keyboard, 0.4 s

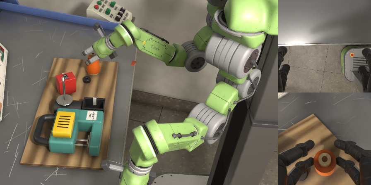R -130 917 1262, -54 72 44, 63 0 78, 33, tips 18 -25 147, 18 24 147, -18 27 147, -18 -27 147. L 19 921 612, -20 98 1, 11 1 99, 126, tips 18 74 147, 18 -74 147, -18 -74 147, -18 74 147. Base. Camera 1008, 4 66 75, 100 -6 0

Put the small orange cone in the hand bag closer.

R> a2 r20 s4 middle 0 -2 -1 ring 0 1 -1
